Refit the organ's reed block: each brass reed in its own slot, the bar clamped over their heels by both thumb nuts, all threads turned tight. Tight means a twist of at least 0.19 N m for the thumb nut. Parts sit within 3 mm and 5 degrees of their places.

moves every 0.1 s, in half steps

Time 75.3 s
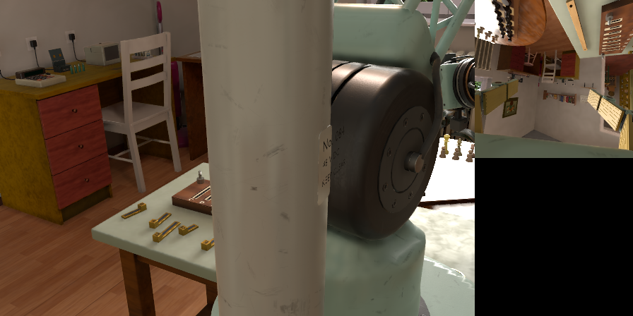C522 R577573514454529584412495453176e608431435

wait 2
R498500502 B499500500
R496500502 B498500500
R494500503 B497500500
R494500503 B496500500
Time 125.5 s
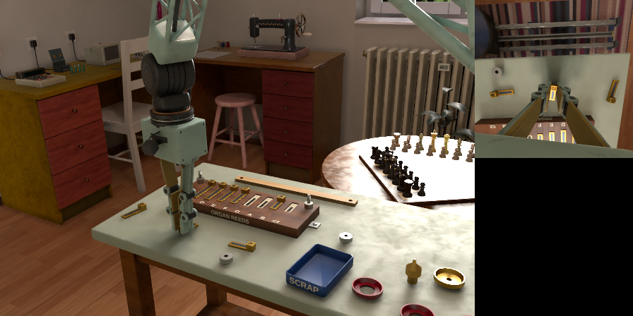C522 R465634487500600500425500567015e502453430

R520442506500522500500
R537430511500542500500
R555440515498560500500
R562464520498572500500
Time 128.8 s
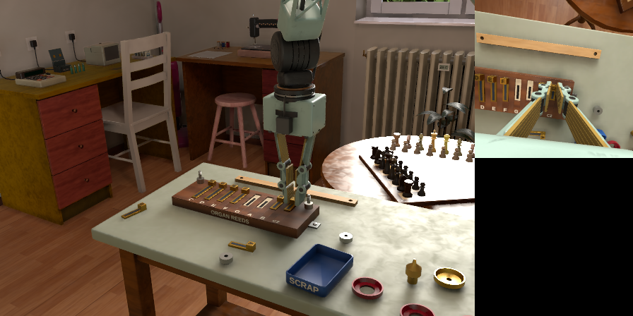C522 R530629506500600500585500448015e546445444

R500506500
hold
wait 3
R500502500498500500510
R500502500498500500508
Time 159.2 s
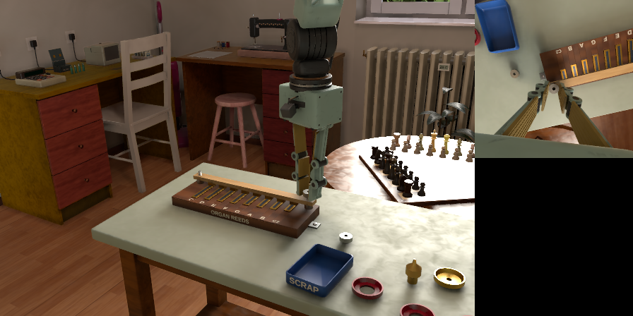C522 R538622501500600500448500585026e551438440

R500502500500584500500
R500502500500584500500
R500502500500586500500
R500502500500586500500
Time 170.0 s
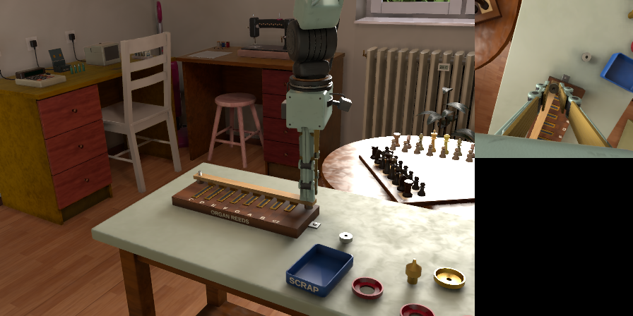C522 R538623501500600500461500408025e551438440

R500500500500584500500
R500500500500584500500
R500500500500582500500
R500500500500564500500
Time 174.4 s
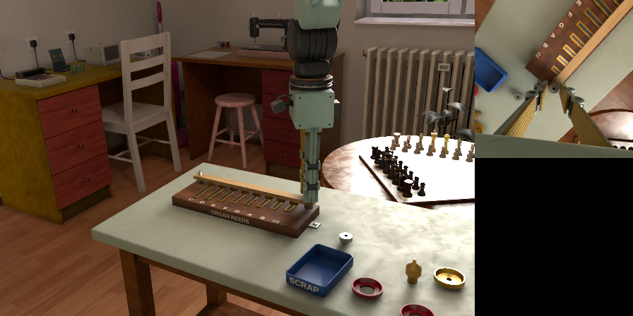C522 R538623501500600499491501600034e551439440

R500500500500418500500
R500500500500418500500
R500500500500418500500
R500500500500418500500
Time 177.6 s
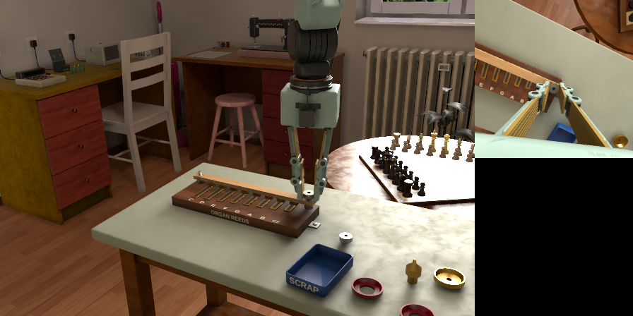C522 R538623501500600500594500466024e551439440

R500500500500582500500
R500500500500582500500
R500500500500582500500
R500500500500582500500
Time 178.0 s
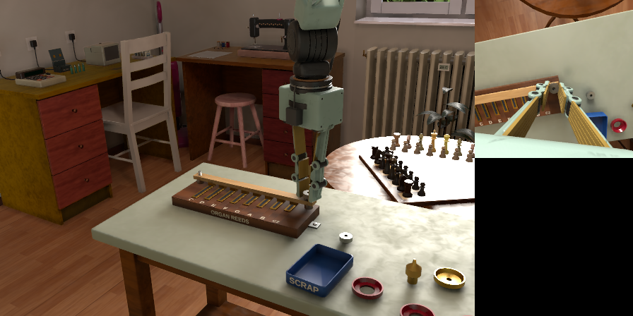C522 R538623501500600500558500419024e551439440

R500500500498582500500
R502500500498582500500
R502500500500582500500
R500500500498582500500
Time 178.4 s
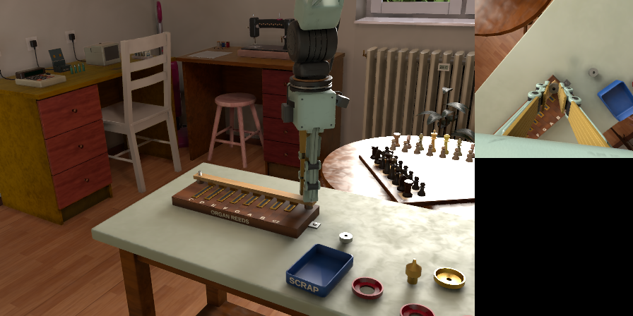C522 R538623501500600500509500400024e551439440

R500500500498584500500
R500500500500584500500
R502500500498582500500
R502500500498582500500
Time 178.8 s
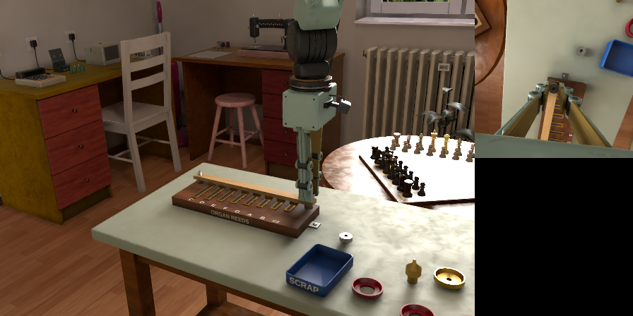C522 R538623501500600500445500417024e551439440

R502500500500582500500
R500500500500582500500
R500500500498572500500
R500500500500542500500
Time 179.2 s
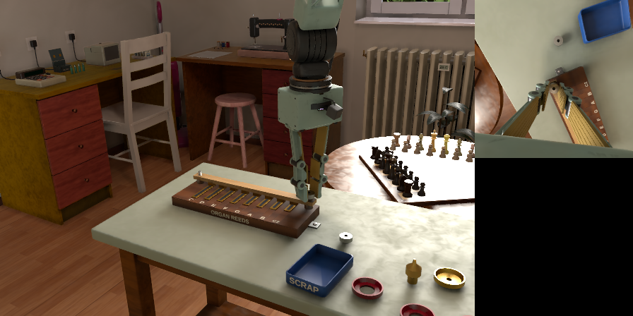C522 R538623501500600500409500458024e551439440

R502498500500514500500
hold
hold
R500498500500500500510
R500498500500500500509
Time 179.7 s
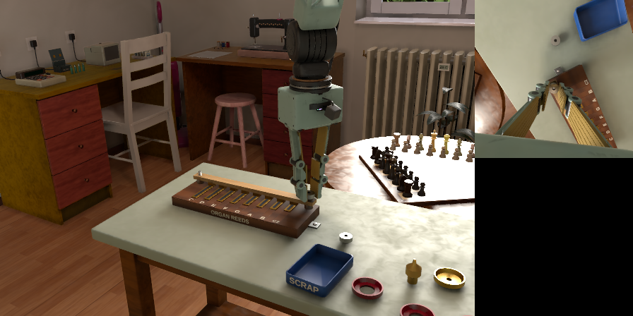C522 R538623501500600500408500460025e551439440

hold
hold
R500502500500490500500
R500502498500460500500
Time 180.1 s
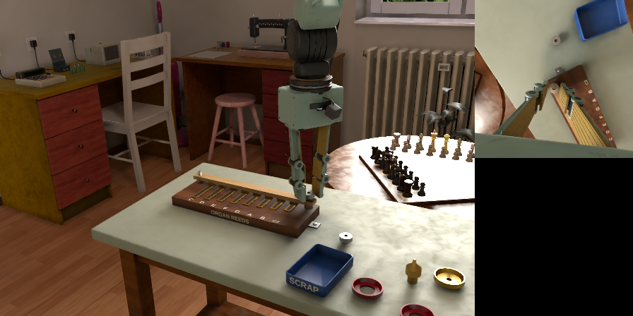C522 R538623502500600500409500458034e551439440

R500500500500432500500
R500498500500418500500
R500500500500416500500
R500500500500418500500
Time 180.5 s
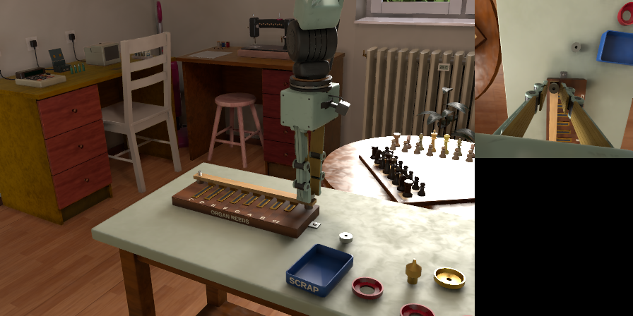C522 R538623501500600500445500417034e551439440

R500500500500418500500
R500500500498418500500
R500500500498418500500
R500500502500418500500
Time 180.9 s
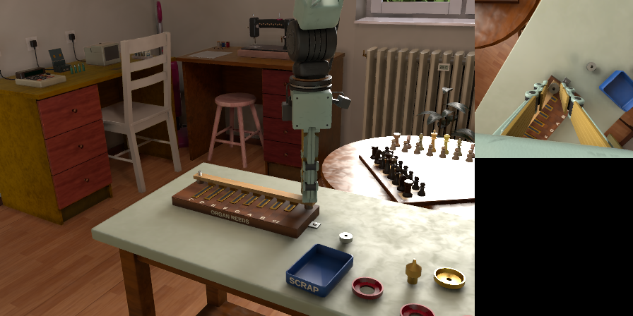C522 R538623501500600500494500400034e551439440

R500500500500418500500
R500500500500418500500
R500502500500418500500
R500500500500418500500
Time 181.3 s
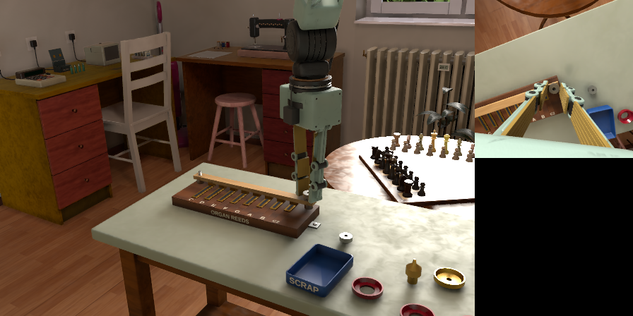C522 R538623502500600500558500419034e551439440

R500500500500418500500
R500500500500418500500
R500500500500418500500
R500500500500418500500
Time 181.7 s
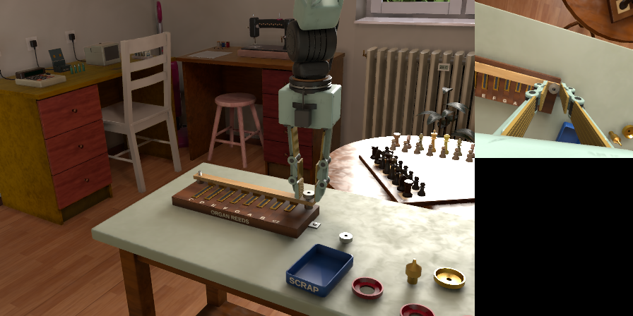C522 R538623502500600500594500466034e551439440

R500500500500418500500
R500500500500418500500
R500500500500418500500
R500500500500416500500
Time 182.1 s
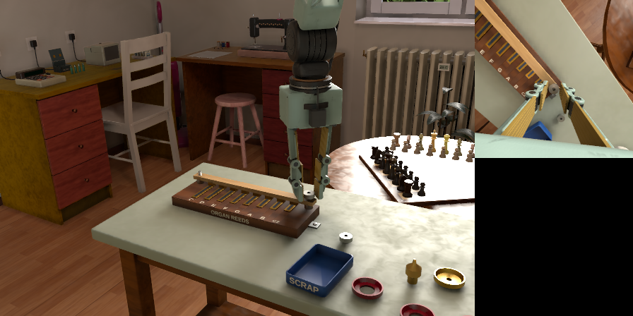C522 R538623502500600500597500525034e551439440

R500500500500418500500
R500500500500418500500
R500500500500418500500
R500500500500418500500
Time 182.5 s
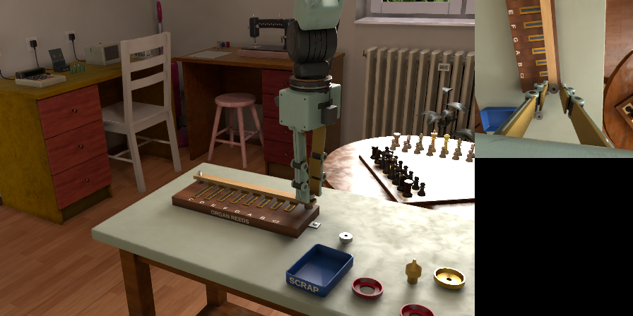C522 R538623502500600500565500576034e551439440

R500500500500418500500
R500500500500418500500
R500500500500418500500
R500500500500418500500
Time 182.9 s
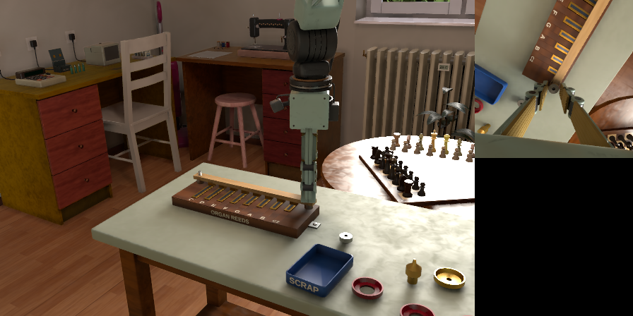C522 R538623502500600500511500599034e551439440

R500500500500418500500
R500500500500418500500
R500500500500418500500
R500500500500418500500
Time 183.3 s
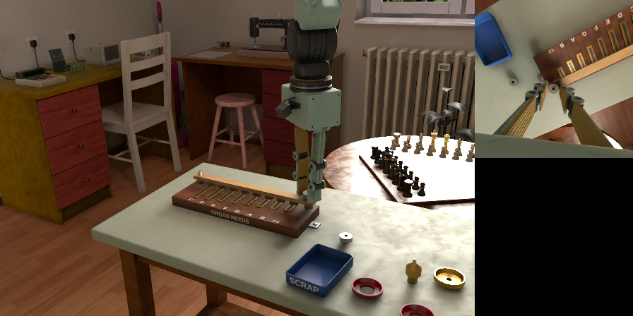C522 R538623502500600500452500588034e551439440

R500500500500418500500
R500500500500416500500
R500500500500420500483
R500500500500446500500
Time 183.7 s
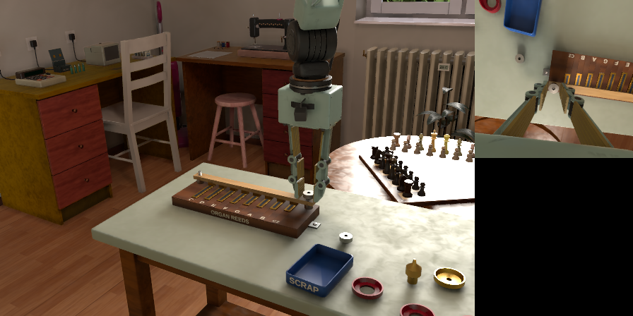C522 R538623502500600500411500545034e551439440

R500500500500476500500
hold
hold
hold
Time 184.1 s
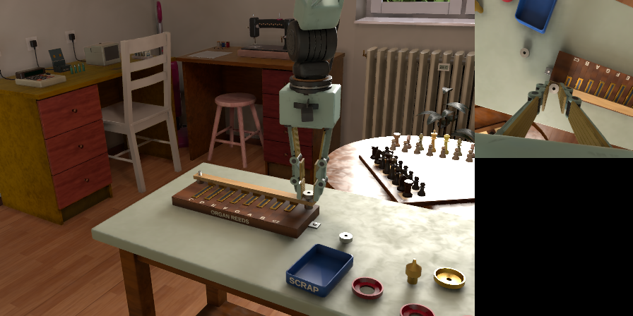C522 R538623501500600500407500535025e551439440

R500500500500504500500
R500500500500528500500
R500500500500560500500
R500500500500578500500
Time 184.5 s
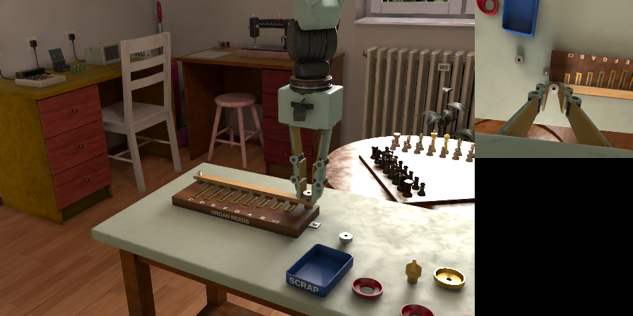C522 R538623501500600500420500560025e551439440

R500500500500582500500
R500500500500582500500
R500500500500582500500
R500500500500582500500
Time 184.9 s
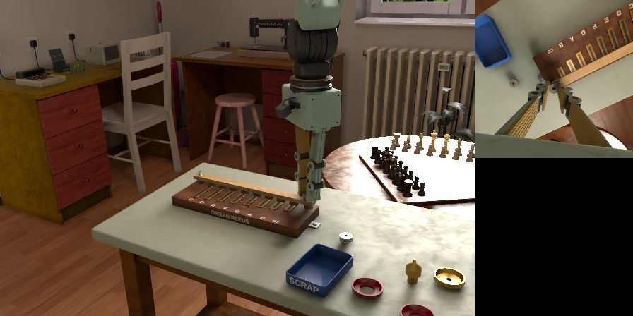C522 R538623501500600500469500595025e551439440

R500500500500582500500
R500500500500582500500
R500500500500582500500
R500500500500584500500
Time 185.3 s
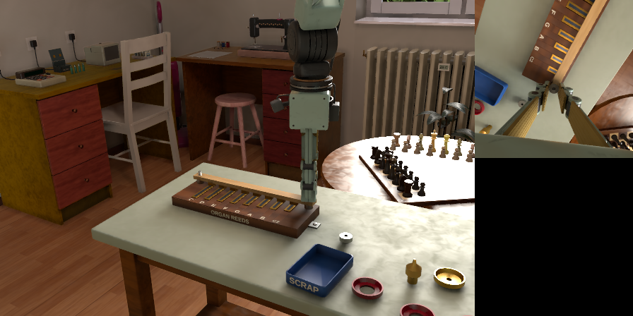C522 R538623501500600500528500596025e551439440

R500500502500584500500
R500500502500582500500
R500500502500582500500
R500500502500582500500
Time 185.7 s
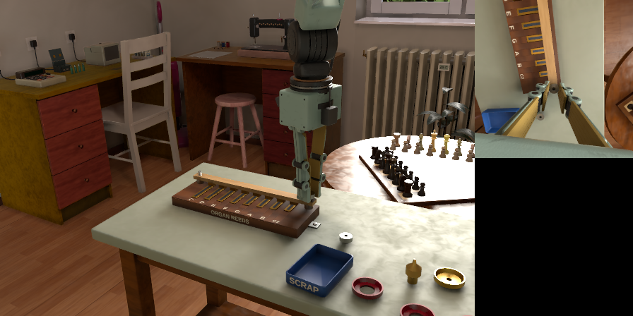C522 R538623501500600500578500563025e551439440

R500500502500582500500
R500500502500582500500
R500500502500582500500
R500500502500582500500
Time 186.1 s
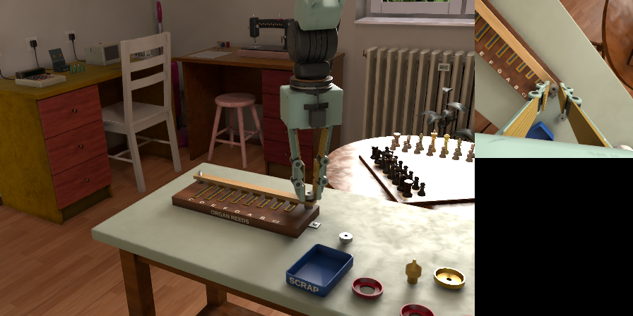C522 R538623501500600500600500508025e551439440

R500500502500582500500
R500500502500582500500
R500500502500582500500
R500500502500582500500
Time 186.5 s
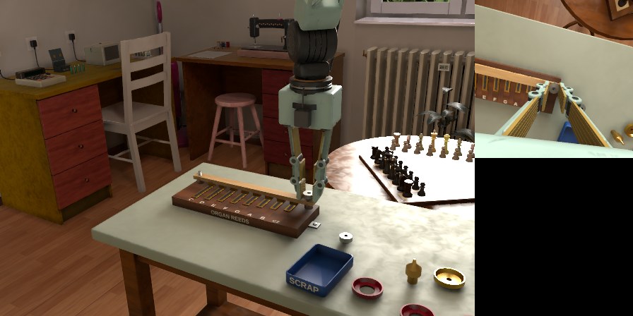C522 R538623501500600500587500450025e551439440

R500500502500584500500
R500500502500584500500
R500500502500582500500
R500500502500582500500
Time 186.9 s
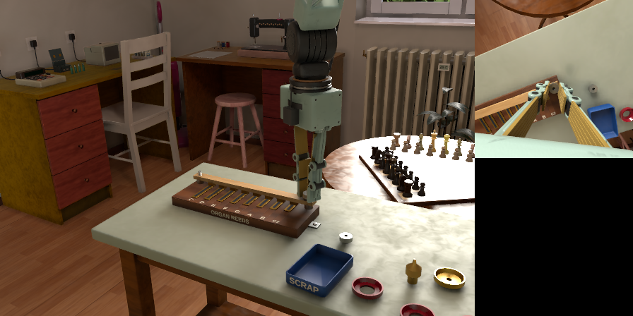C522 R538623501500600500549500413025e551439440

R500500502500582500500
R502500502500582500500
R502500500500582500500
R500500500500582500500
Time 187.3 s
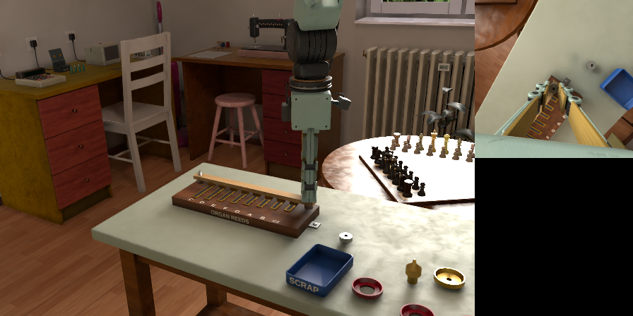C522 R538623501500600500491500400025e551439440

R500500500500582500500
R500500500500582500500
R502500500500582500500
R500500500500582500500
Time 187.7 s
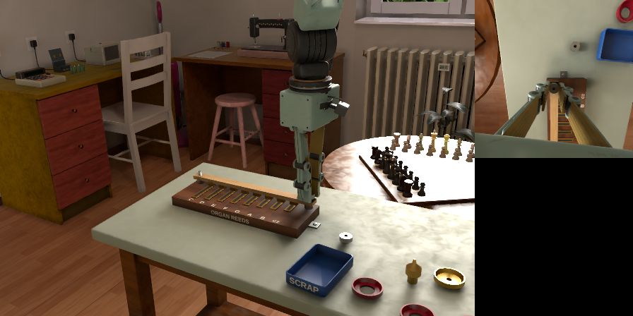C522 R538623501500600500431500428025e551439440

R500500500500584500500
R500500500500568500500
R500500500500536500500
hold
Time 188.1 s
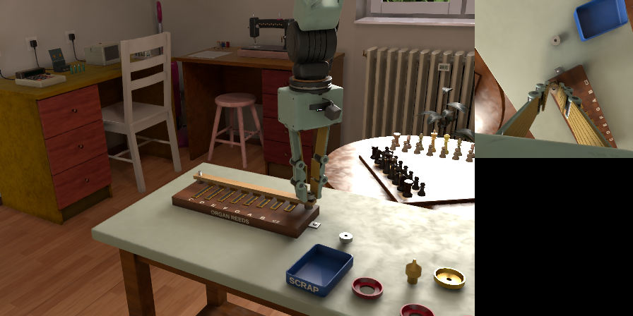C522 R538624501500600500408500460025e551439440

hold
R500500500500500500510
R500500500500500500509
hold
R500498500
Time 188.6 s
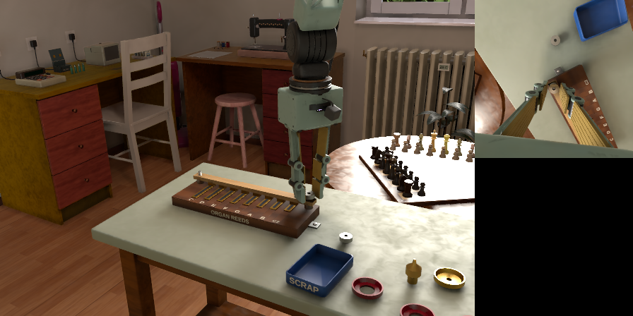C522 R538624501500600500408500460034e551439440

R500498500500496500500
R500500500500468500500
R500500500500436500500
R500500500500420500500
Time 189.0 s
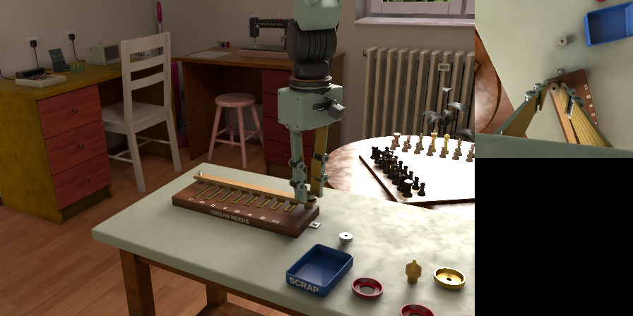C522 R538623501500600500420500440034e551439440

R500500500500418500500
R500500500500416500500
R500500500500416500500
R500500500500416500500
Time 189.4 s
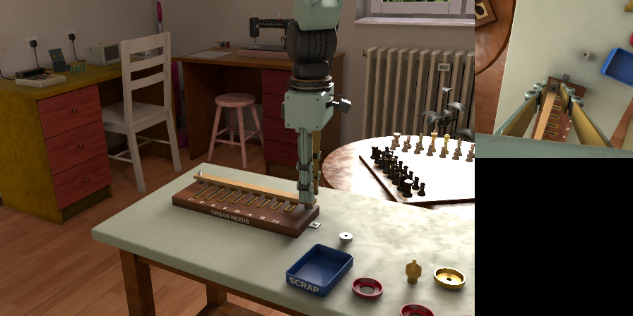C522 R538623501500600500469500405034e551439440

R500500500500416500500
R500500500498416500500
R500500500498418500500
R500500500500418500500
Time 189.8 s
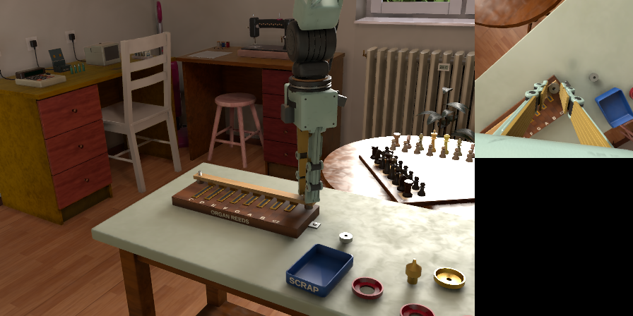C522 R538623502500600500529500404034e551439440

R500500500500416500500
R500500500500416500500
R500502500500416500500
R502500500500418502500
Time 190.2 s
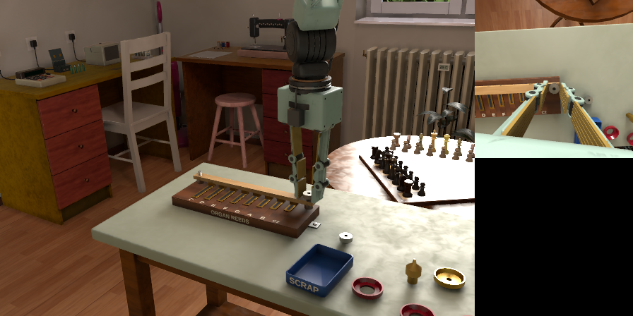C522 R538624501500600500579500438034e551439440

R502500500500418500500
R500500500500416500500
R498500500500416500500
R500500500500416500500
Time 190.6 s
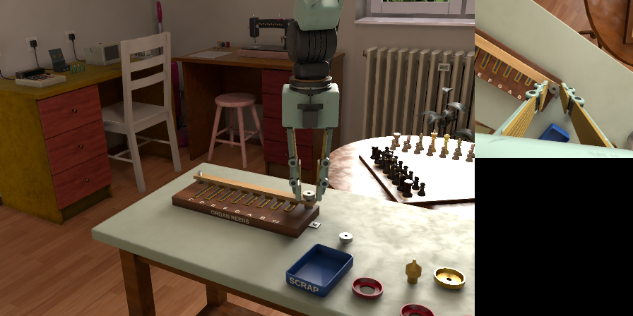C522 R538623502500600500600500495034e551439440

R500500500500418500500
R500500500500418500500
R500500500500416500500
R500500500500416500500
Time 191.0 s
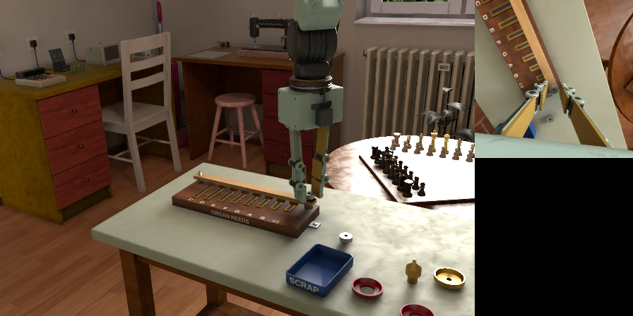C522 R538623502500600500589500546034e551439440

R500500500500416500500
R500500500500418500500
R500500500500418500500
R500500500500416500500
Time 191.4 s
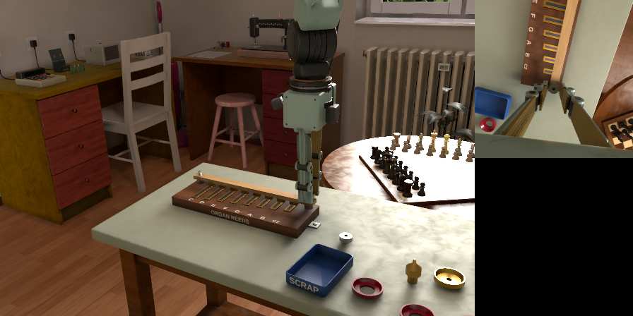C522 R538623502500600500539500592034e551439440

R500500500500416500500
R500500500500416500500
R500500500500418500500
R500500500500426500482
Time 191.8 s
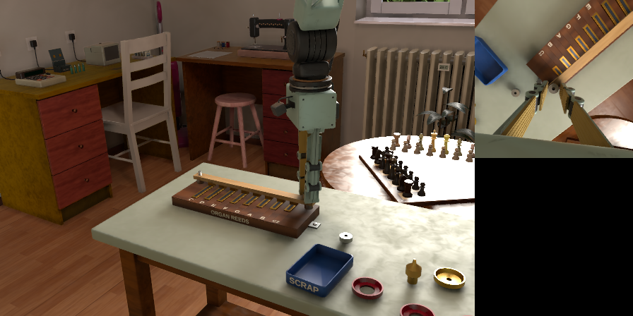C522 R538623502500600500486500599034e551439440

R500500500500454500500
hold
R500500500500498500500
hold
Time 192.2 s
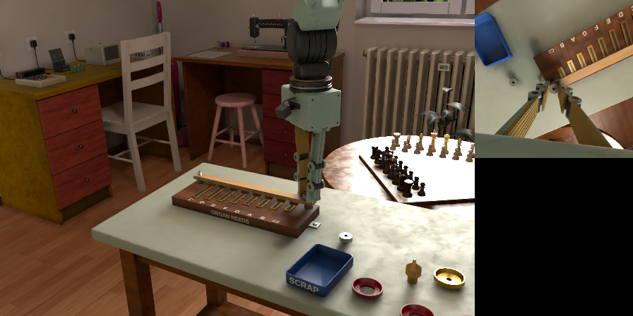C522 R538624501500600500459500591025e551439440

hold
R500500500500508500500
R500500500500538500500
R500500500500570500500
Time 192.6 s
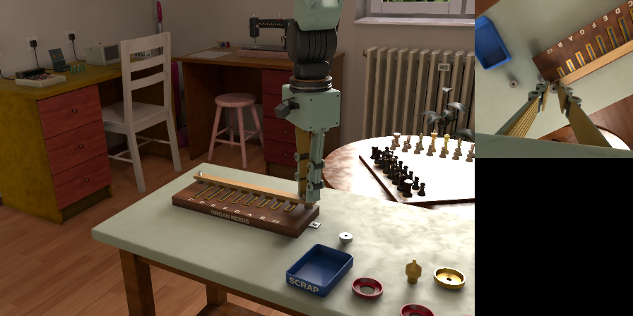C522 R538624501500600500469500595024e551439440

R500500500500584500500
R500500500500584500500
R500500500500584500500
R500500500500584500500
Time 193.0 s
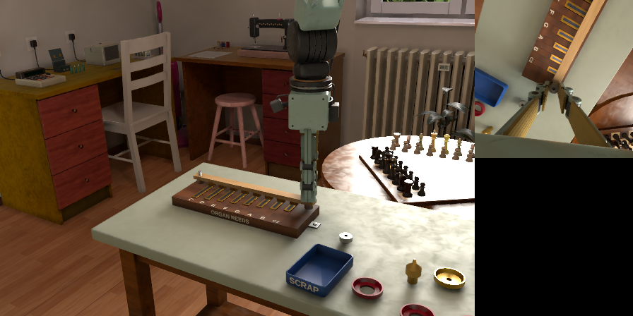C522 R538624501500600500530500595024e551439440

R500500500500586500500
R500500500500586500500
R500500500500584500500
R500500500500584500500
